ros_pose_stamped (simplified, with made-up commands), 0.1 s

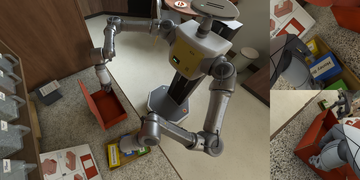R 660 -144 950, 28 1 -96, 2 100 2, 0, tips 18 49 133, 17 68 135, 7 48 67, -11 46 60. L 718 225 927, 0 0 -100, -95 31 0, 30, tips 13 -18 134, 17 -81 135, 7 -47 76, -11 -43 67. Base. Camera 732 325 1647, -29 -44 -85, -84 55 0
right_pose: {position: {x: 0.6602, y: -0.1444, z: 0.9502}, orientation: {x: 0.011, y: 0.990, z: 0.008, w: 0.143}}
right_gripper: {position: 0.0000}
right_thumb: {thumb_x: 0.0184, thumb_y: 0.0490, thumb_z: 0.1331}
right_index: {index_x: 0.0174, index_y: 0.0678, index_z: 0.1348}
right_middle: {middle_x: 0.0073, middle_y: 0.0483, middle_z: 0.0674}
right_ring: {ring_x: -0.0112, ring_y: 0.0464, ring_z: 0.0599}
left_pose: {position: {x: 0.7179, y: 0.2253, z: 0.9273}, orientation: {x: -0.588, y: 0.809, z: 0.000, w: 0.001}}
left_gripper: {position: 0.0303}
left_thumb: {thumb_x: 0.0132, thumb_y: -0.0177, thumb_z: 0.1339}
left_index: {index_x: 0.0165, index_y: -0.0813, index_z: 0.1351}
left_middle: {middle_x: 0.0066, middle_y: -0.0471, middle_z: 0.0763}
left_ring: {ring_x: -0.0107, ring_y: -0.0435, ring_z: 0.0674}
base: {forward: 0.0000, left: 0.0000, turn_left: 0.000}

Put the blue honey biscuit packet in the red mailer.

right_pose: {position: {x: 0.6606, y: -0.1442, z: 0.9501}, orientation: {x: 0.011, y: 0.990, z: 0.008, w: 0.143}}
right_thumb: {thumb_x: 0.0194, thumb_y: 0.0820, thumb_z: 0.1141}
right_index: {index_x: 0.0226, index_y: 0.0335, index_z: 0.1185}
right_middle: {middle_x: 0.0072, middle_y: 0.0484, middle_z: 0.0674}
right_ring: {ring_x: -0.0112, ring_y: 0.0465, ring_z: 0.0604}
left_pose: {position: {x: 0.7177, y: 0.2251, z: 0.9257}, orientation: {x: -0.587, y: 0.809, z: 0.000, w: 0.000}}
left_gripper: {position: 0.0149}
left_thumb: {thumb_x: 0.0141, thumb_y: -0.0298, thumb_z: 0.1319}
left_index: {index_x: 0.0175, index_y: -0.0706, index_z: 0.1332}
left_middle: {middle_x: 0.0066, middle_y: -0.0472, middle_z: 0.0733}
left_ring: {ring_x: -0.0107, ring_y: -0.0435, ring_z: 0.0644}
base: {forward: -0.0001, left: -0.0001, turn_left: 0.000}
